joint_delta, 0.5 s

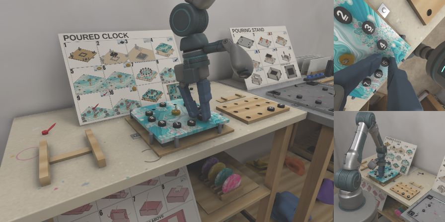R joints -3 41 108 1 44 -89, 497 23 43, -23 0 -97, -97 -1 23, 20. Torso joints 212. Base. Camera 253 497 280, 57 -72 -39, -79 -62 -2

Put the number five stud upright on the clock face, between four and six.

R499507497500497501480 B500500500
